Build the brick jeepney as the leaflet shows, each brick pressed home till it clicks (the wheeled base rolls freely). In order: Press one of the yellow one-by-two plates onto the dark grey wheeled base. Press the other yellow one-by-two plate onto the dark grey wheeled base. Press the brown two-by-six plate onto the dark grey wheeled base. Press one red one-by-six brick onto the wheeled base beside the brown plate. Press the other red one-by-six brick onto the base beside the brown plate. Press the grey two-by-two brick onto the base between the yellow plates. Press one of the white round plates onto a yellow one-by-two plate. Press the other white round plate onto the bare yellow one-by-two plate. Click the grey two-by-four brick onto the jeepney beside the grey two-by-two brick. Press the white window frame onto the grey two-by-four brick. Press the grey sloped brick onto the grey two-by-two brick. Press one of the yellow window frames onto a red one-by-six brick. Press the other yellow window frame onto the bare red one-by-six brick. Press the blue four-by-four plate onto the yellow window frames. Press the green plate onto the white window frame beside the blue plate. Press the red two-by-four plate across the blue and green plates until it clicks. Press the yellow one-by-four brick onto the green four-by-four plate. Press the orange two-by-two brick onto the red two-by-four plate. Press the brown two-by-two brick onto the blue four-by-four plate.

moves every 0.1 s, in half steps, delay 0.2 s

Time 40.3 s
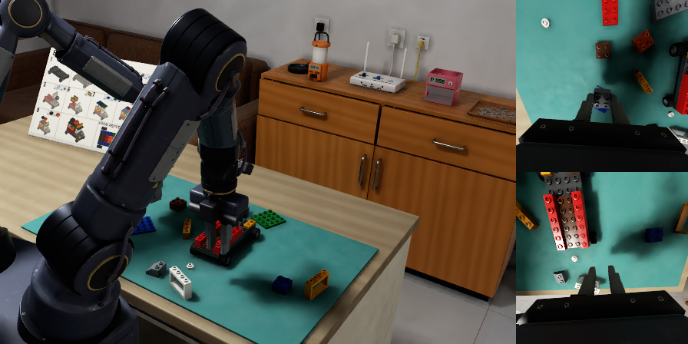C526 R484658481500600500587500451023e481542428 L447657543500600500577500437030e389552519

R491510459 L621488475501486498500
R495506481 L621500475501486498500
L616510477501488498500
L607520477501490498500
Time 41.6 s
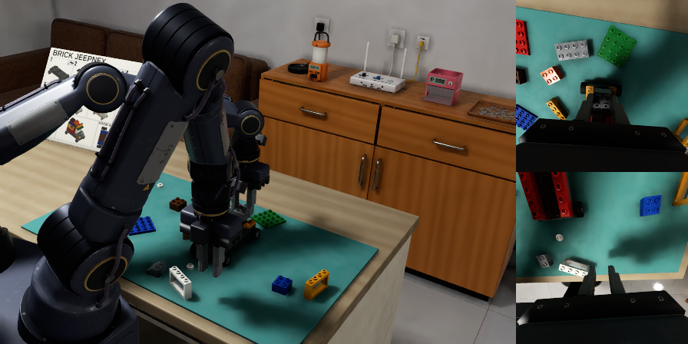C526 R482661471500600500587500451023e478540423 L496662534500600500587500451030e424581510

hold
L497498501
hold
L496498500
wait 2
L498498499
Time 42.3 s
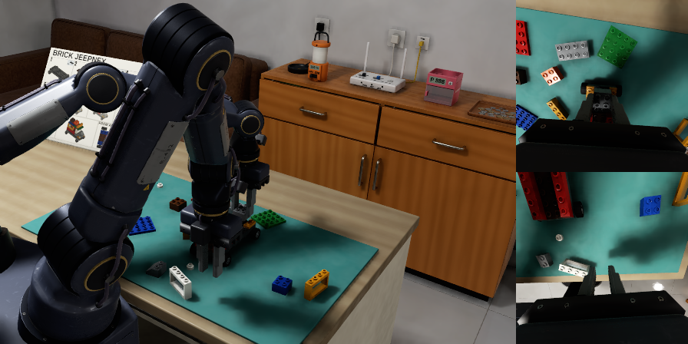C526 R482661471500600500587500451023e478540423 L496662534500600500587500451030e424581510

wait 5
L496506500
L496512500500498500500
L496512498
L496506498
L496502500
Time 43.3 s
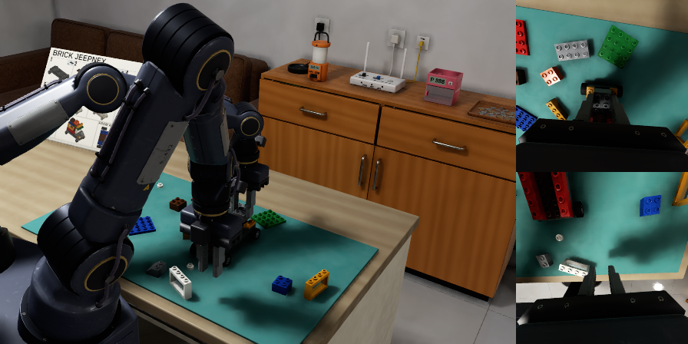C526 R482661471500600500587500451023e478540423 L495664534500600500587500451030e424582511

L495500502
L495502502
L496504498
L496508498
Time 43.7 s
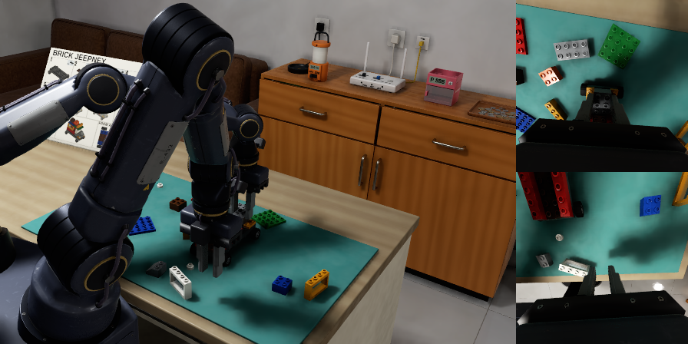C526 R482661471500600500587500451023e478540423 L495664534500600500587500451030e424582511

L498510499
L498514499
L496518498
L496516498
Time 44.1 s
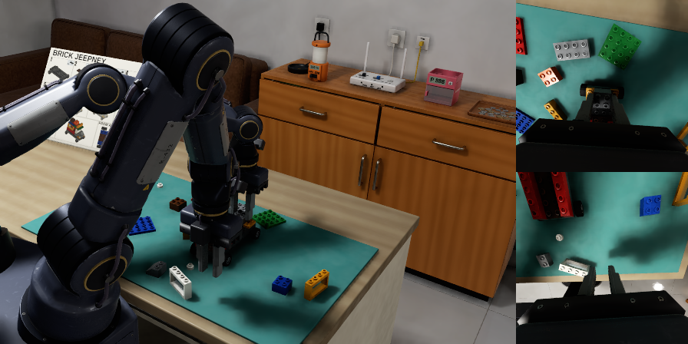C526 R482661471500600500587500451023e478540423 L495665534500600500588500452030e424583511

hold
hold
L497506497500500500510
L497498497500500500509
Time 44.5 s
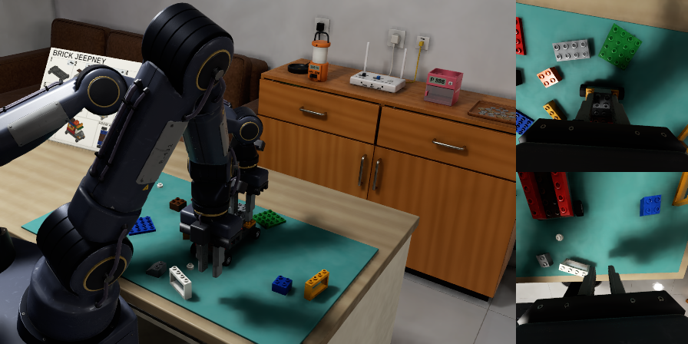C526 R482661471500600500587500451023e478540423 L495666534500600500588500452030e424583511

L496496498
hold
L496496498
hold
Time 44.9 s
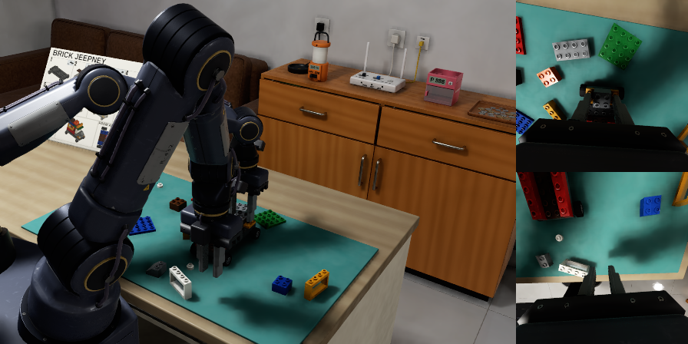C526 R482661471500600500587500451023e478540423 L495666534500600500588500452039e424582511

hold
hold
L496484500
R497500501 L491470505
R495504507500504500500 L479464519
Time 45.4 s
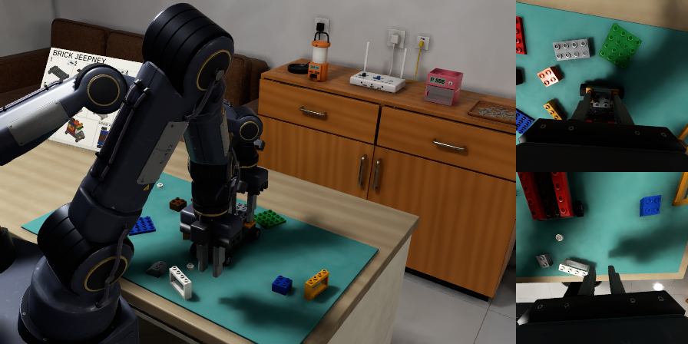C526 R482661471500600500587500451023e478540423 L495665534500600500587500452039e424582511

R489508517500510500500 L464470535500500500482
R481514535500520500500 L445478553
R474516552501530498500 L431486567
R465518568501540498500 L418494578
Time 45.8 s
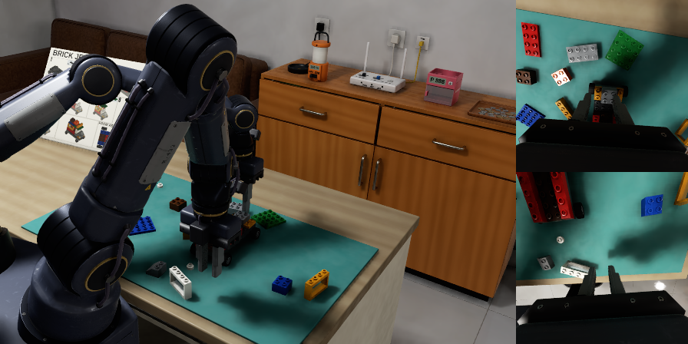C526 R481662473499600500586501448023e479541425 L491659538500600500588500452039e420577513

R462518575500546500500 L414502581
R466518570500542500500e504522578 L413510585
R470518561500536500500e500520567 L412514587e445494553
R477516540500526500500e495516548 L413518583
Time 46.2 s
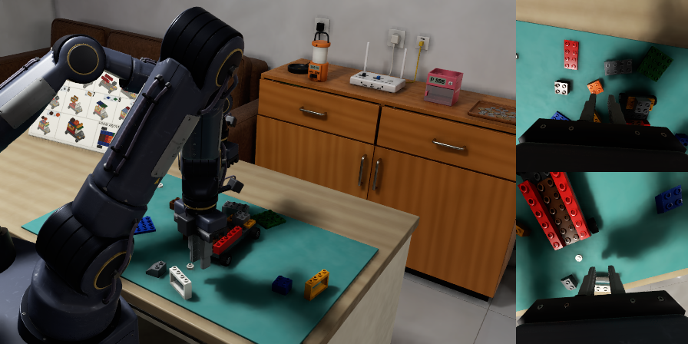C526 R475666487500600500568500427023e481544440 L475658554500600500587500452021e410570521

R486512524502516501500e496512531 L411520584
R494506510e500506515 L411524584
R497500501501502498500e501502507 L416522582
Re501502503 L427524571
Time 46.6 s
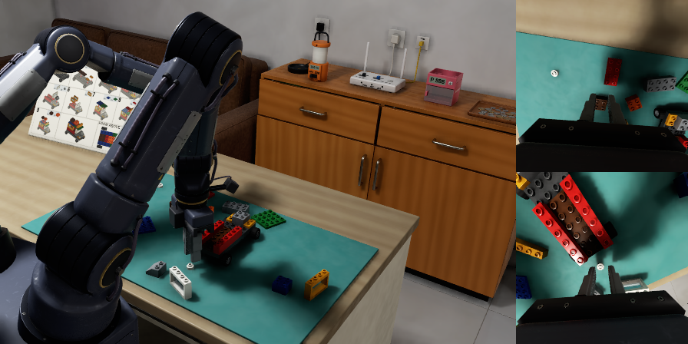C526 R470669497500600500552500415023e481548451 L456662572500600500587500451021e398569532

R499498497500500500500 L439522557
L458520539
L476514522
L487508510
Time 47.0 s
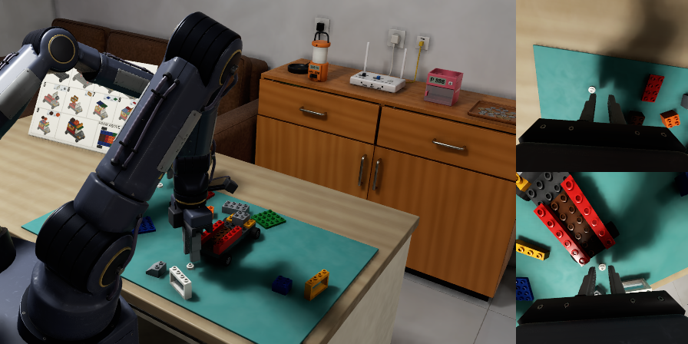C526 R470670497500600500551500414023e481548452 L439668589500600500588500452021e389573541

hold
hold
hold
hold
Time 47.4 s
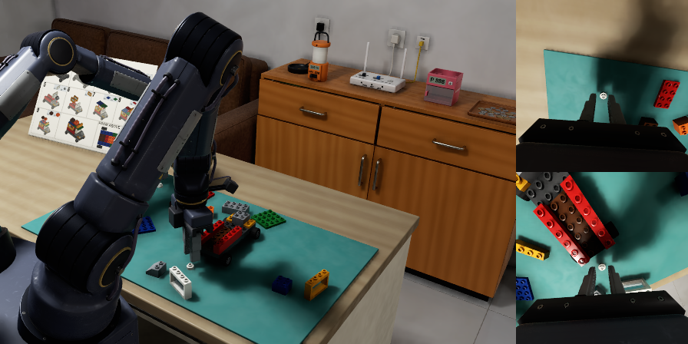C526 R470670497500600500551500414023e481548452 L437670591500600500587500452021e389574542

R498500499 L501498498
L502498496
L502498496
hold
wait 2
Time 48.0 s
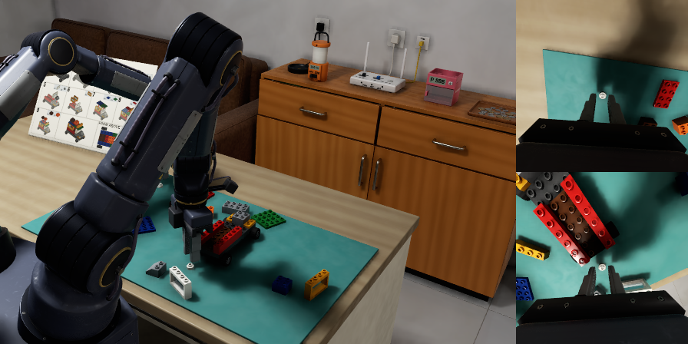C526 R470670497500600500551500414023e481548452 L437670591500600500587500452021e389574541

R499510497
R499520497
R499524497
R498518499500500500477
R498510499
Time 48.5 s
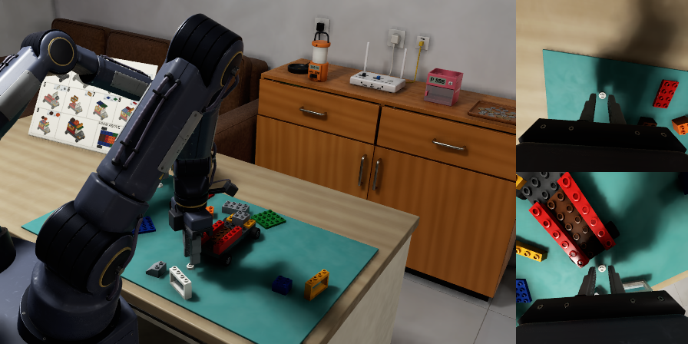C526 R470672497500600500551500414023e481549454 L437670591500600500587500452021e389574541

R500504500
hold
hold
hold
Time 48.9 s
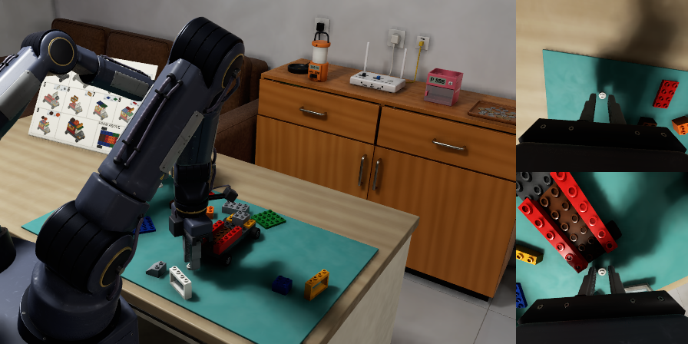C526 R470675497500600500551500414010e481550456 L437670591500600500587500452021e389574541

hold
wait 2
R499472497
R500446500
R507426505500506500500
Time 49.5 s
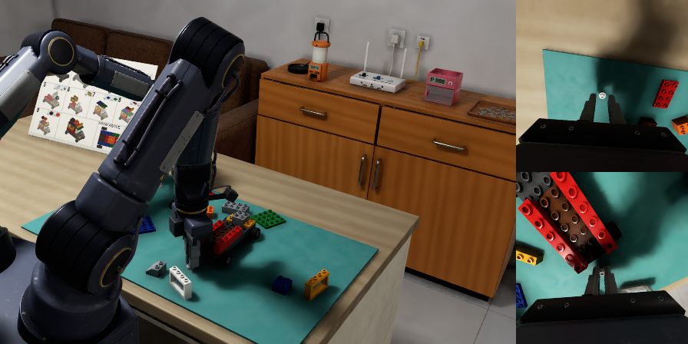C526 R470674497500600500551500414008e481550456 L437670591500600500587500452021e389574541

R515420515500516500500
R533430535500530500500
R548450552500544500500
R565468568500560500500
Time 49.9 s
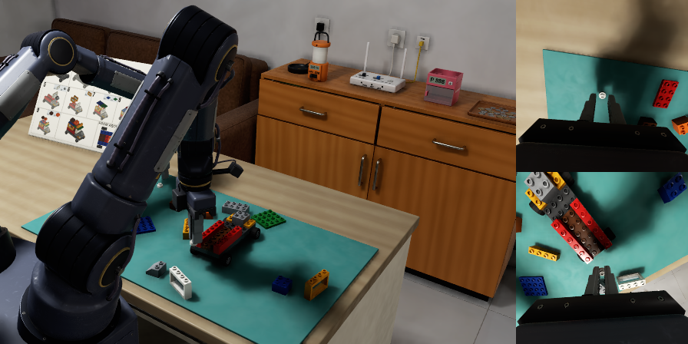C526 R473659500500600500544500410008e479545445 L437670591500600500587500452021e389574541

R572486576500568500500
R577502580501570498500
R574512578501568498500
R566520571501562498500
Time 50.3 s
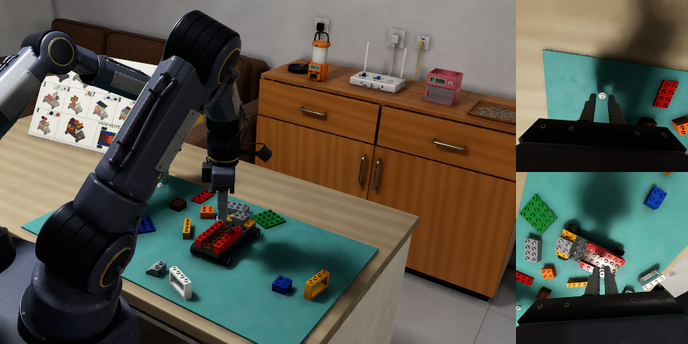C526 R489654517500600499493499400008e481549454 L437670591500600500587500452021e389574541

R556524558501554498500e516548556
R540522540503538499500
R523518523503522499500
R511510511501510498500
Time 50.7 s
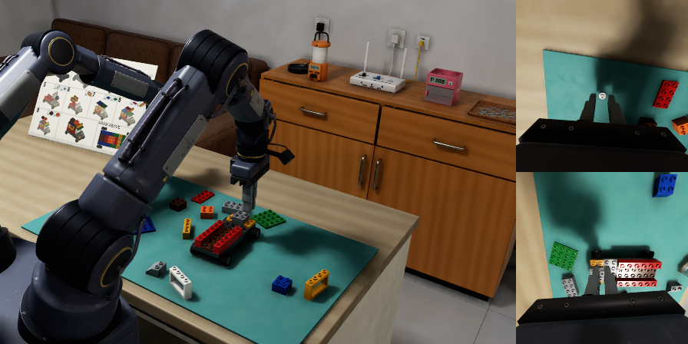C526 R501658530500600500455499411008e483558466 L437670591500600500587500452021e389574541

hold
hold
hold
hold
hold
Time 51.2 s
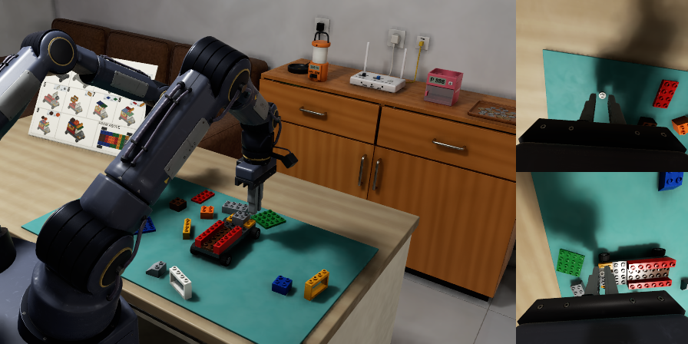C526 R503660532500600500451500413008e484560468 L437670591500600500587500452021e389574541

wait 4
R498508499
R498516499
R498520499
R498518499
R496512498
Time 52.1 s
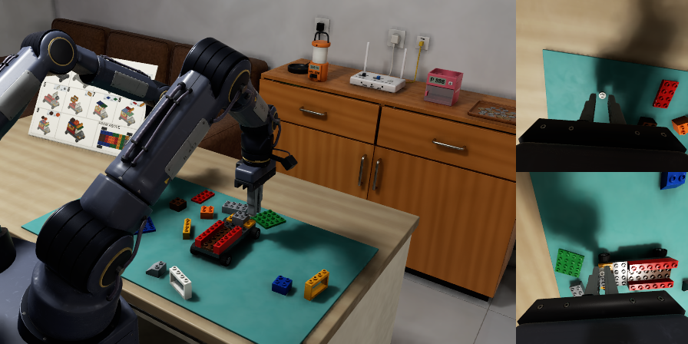C526 R503662532500600500451500413008e484561469 L437670591500600500587500452021e389574541

R496506500
hold
R498504499
hold
